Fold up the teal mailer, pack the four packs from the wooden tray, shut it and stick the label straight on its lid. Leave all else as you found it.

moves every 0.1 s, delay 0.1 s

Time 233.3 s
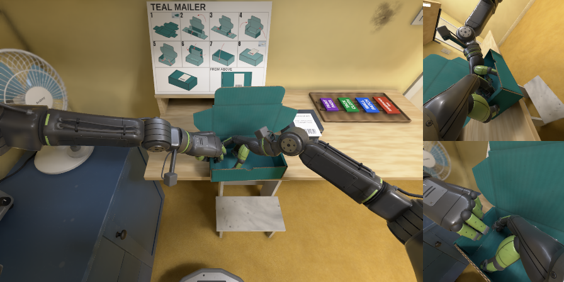C549 R511629341441574469460507591080t515499625i524593626m506595626r490540566l479539559e604597280 L499622340511594532402515489008t513466623i523443624m506443623r490457556l478459551e404553301 E500549

R492499498 L503498499
R491498497i502506498
R491498497 L504497499500501499500
R490498497i502505499 Lt503474489i498512495m499510496
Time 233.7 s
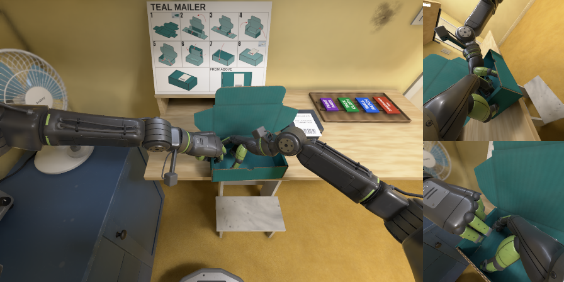C549 R510628341441574469460507592081t515499625i523594625m506595626r490540566l479539559e603597281 L500622340511594532402515489004t513464622i523446624m506444623r490457556l478459551e404553301 E500549

R490499496 L504497499
R492499496i504506500
Lt503472488
R494499496t502496499i505507499
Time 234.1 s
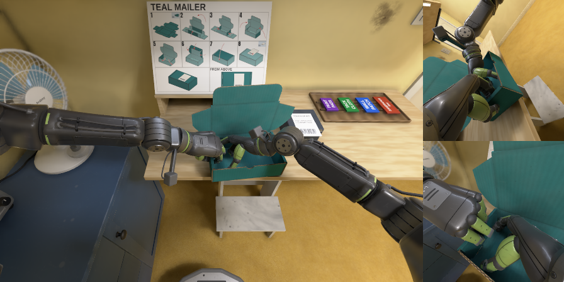C549 R508628341441575469461507592079t515500625i521593625m506595626r490540566l479539559e602597282 L500622340511594532402515489004t513465623i524447624m506446623r490457556l478459551e404553301 E500549

Ri506507499
hold
Rt502494499i506507499
L504498499m500507497
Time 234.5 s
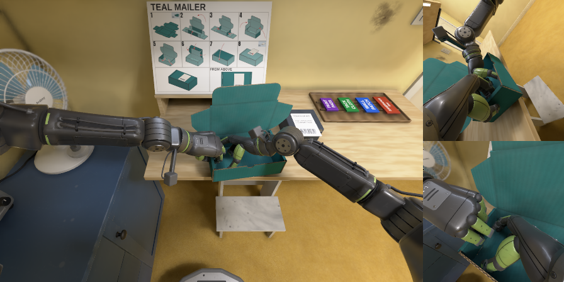C549 R508628341441575469461507592078t515501624i523593625m506595626r490540566l479539559e602597282 L500622340511594532402515489004t514465623i524446624m506446623r490457556l478459551e404553301 E500549

R495499496i506508499 L504501499
R496500496t502493499 L504504499
L503507499
R496498497t503491499i507508499 L503508499
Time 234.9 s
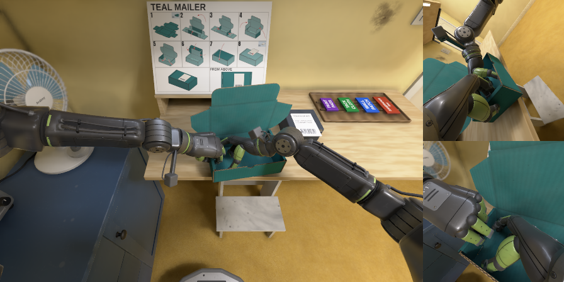C549 R508629341441575469461507592077t514502624i523594626m506595626r490540566l479539559e602597282 L500623340511594532402515489004t514465623i524446624m506446623r490457556l478459551e404554301 E500549

R496498497 L502509499t505472488m499508496
Ri507508498 L502511499
R496498497t503489499 L502511500
Rt503489498 L502511500
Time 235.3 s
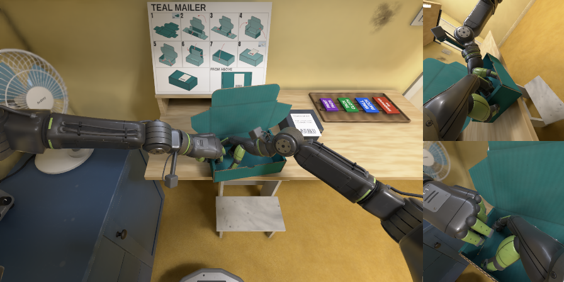C549 R509629342441575469461507592077t515502625i524594626m506595626r490540566l479539559e602598282 L500624341512594533402516489004t514465623i524446624m505446623r490457556l478459551e404555302 E500549

Rt503488498
Ri506507498
R500495498501498500500t503484497i506510498m500503499
R516487502503496498500t503483497i506511498 L501511499
R532478505505494494500t503483497m500502500
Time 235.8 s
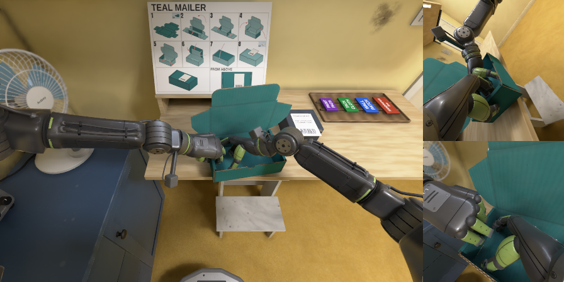C549 R509629342442575469461507592080t516501625i525597625m506595626r490540566l479539559e602597282 L500624341512594533402516489004t514465623i524446624m505446623r490457556l478459551e404555302 E500549

R534473504508493490500t501487497i500501500
R526470503510493487500t500490497i495494502 L498510499
R520470501511493486500t499491497i494493502m500503499
R517471499511494486500t498504501i496494502m500500499
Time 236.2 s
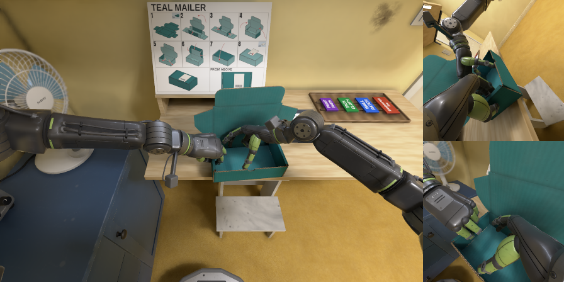C549 R521620344453584472454503589093t518492624i529604624m506595626r490540566l479539559e609589283 L500624341513593533402517490003t513463622i524446624m505444623r490457556l478459551e404555302 E500549

R518473497512497487500t498516504i498494501m500497500r500500497l500501498
R520475494513499487500t498518504i499495501m500495500l501500497
R523476492513501487500r500500497l501500497 L498510499
R524478491513502488500t500497499i500503499m500504500r500500502l500500502e518480487
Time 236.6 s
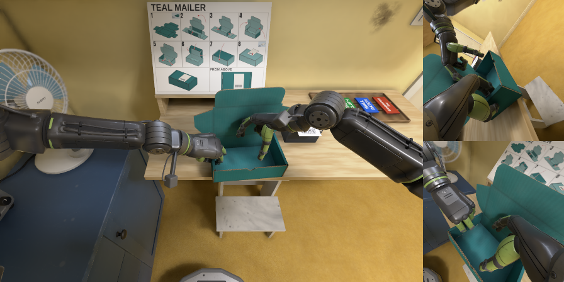C549 R531607344475596489449496586080t515500626i523595626m506594625r490540564l479539558e614580283 L500624341513593533402517490003t513463622i524445624m505444623r490457556l478459551e404555302 E500549

R525479491514503489500t500493498m500505500r500500502l500500502
R523482491513504490500
R513490494507503494500r500500501l500500501
hold
